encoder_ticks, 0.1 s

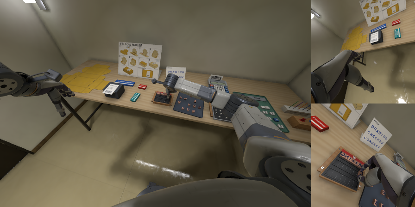R joints 63 41 -70 89 -146 83 -103, 653 -265 55, 0 0 -100, 86 -52 0, 5, tips 17 31 124, 18 58 126, 6 45 63, -10 43 56, -22 41 51. L joints 65 57 -42 121 61 -97 49, 518 260 257, 0 0 -100, -100 0 0, 96, tips 15 12 123, 21 -106 124, 4 -106 125, -13 -107 122, -28 -104 102. Torso joints 642. Base. Camera 127 -21 574, 66 -18 -73, -26 -96 0
2767,2514,1256,3061,387,2987,877,5,17,31,124,18,58,126,6,45,63,-10,43,56,-22,41,51,2787,2698,1572,3430,2739,941,2604,96,15,12,123,21,-106,124,4,-106,125,-13,-107,122,-28,-104,102,642,0,0,2048

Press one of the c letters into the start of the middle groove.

2759,2508,1253,3052,376,2992,901,0,19,48,119,19,42,119,6,45,63,-11,43,56,-21,41,51,2787,2698,1572,3430,2739,941,2604,96,15,12,123,21,-106,124,4,-106,125,-13,-107,122,-28,-104,102,642,0,0,2048
